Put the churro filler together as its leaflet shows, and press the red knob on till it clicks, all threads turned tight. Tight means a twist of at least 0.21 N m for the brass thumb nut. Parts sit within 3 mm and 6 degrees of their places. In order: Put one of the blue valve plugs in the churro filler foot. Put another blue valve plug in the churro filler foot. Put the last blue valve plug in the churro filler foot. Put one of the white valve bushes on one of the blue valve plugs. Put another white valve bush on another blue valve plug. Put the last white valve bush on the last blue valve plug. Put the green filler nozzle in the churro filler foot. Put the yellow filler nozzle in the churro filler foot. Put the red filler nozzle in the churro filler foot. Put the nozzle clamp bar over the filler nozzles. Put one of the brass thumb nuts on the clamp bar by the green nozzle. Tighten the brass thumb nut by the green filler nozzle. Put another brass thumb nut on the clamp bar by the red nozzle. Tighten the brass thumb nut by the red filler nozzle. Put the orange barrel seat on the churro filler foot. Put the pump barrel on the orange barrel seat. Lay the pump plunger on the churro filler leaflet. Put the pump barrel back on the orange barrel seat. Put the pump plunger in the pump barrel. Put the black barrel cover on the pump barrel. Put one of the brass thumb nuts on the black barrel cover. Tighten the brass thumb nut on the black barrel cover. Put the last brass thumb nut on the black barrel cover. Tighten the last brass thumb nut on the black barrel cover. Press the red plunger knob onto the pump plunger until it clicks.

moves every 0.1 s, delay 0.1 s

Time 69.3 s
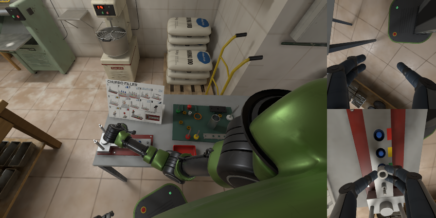C554 R441708339502600496497496400011t500485643i512515646m488513645e516651284 L440708232489596525538527411070t500544645i512457647m488457647e472628156 E472554

R501512500
R501511500
R501509500
R501506500
hold
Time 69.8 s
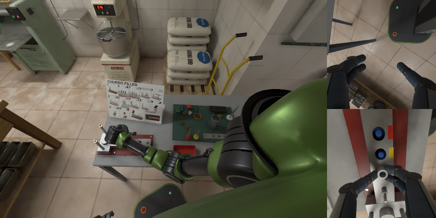C554 R441713339502600496496496400011t500485643i512515646m488513645e516651284 L440708232489596525538527411070t500544645i512457647m488457647e472628156 E472554

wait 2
Rt500516493i500485494m500487495
Rt500501500i500499500m500499500
Rt500499500i500501500m500501500
Rt500498500i500502500m500502500
Rt500498500i500502500m500502500
hold
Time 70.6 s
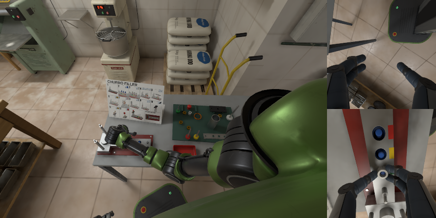C554 R441713339502600496496496400016t500483643i512517646m488515646e516651284 L440709232489596525538527411070t500544645i512457647m488457647e471628157 E472554

Rt500498500i500501500m500501500
hold
hold
hold
Ri500501500m500501500
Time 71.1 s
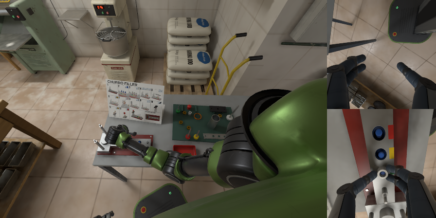C554 R441713339502600496496496400018t500482643i512518646m488516645e516651284 L440709232489596525538527411070t500544645i512457647m488457647e472628156 E472554

R501498500
R501493500
R506487503499501500500
R515482508499502499500t500501500
R530480516498504499500t500502500i500499500
